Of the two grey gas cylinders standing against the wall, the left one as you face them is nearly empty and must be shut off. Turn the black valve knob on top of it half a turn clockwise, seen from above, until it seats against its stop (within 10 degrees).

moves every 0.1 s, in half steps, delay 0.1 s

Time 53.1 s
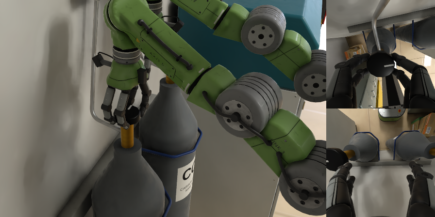C534 R495631497500600500466500406126t518426647i518574647m482574647r482426647e564593472 L483638443500600500553500585046t521531646i518468646m482470646r482530646e542600399

hold
L506496495500502500500t499482495i500526492m500525492r500475492
L506494495500500500500t500499500i500501500m500501500r500499500
L506488495500500500500t500501500i500499500m500499500r500501500
L505482493503500501500t500501500i500499500m500499500r500501500
L504472494t500501500i500499500m500499500r500501500
L502464490502500504500t500502500i500499500m500498500r500502500
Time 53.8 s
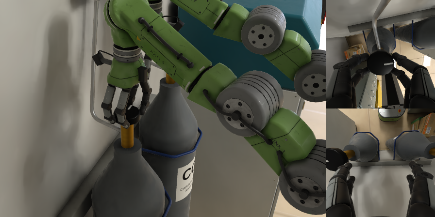C534 R495631497500600500466500406126t518426647i518574647m482574647r482426647e564593472 L483636443499600501552500585052t521534646i518465647m482468646r482532646e542598398

L496454479503500505500t499508500i500493500m500491500r500509500
L490450467503500505500t498514500i500488500m500486500r500515500
L482456451504500507500t498517500i500484500m500482500r500518500
L476466438504500507500t499514500i500485500m500484500r500516500
L470478430503500505500t499508500
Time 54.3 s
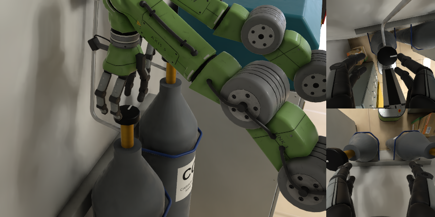C534 R495631497500600500466500406126t518426647i518574647m482574647r482426647e564593472 L479625435494600503552500585083t519550647i518451647m482452647r482548647e543592392

L469484428503500505500
L472490436m500498500r500502500
L477492445499500503500t500501500
L484494459
L492496475
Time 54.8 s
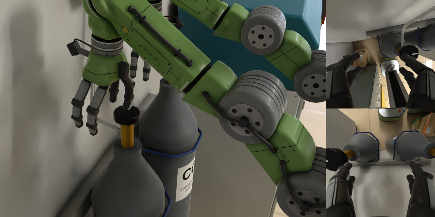C534 R494631497500600500466500406126t518426647i518574647m482574647r482426647e564593472 L471621419491599505552501585095t519556647i518444647m482444647r482556647e540592384

L499498489
hold
hold
hold
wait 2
L504498500
